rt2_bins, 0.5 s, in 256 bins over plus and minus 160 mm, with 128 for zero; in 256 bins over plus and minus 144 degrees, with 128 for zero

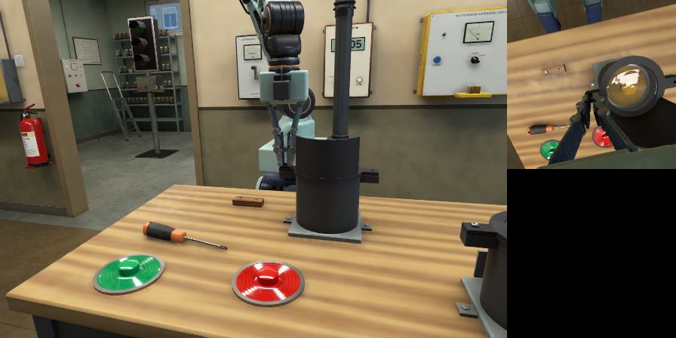R 402 67 156, 0 0 -100, -12 99 0, 7. Camera 1094 252 341, -90 -34 -28, -34 94 -4

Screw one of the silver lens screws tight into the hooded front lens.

0 128 127 128 128 128 128 255
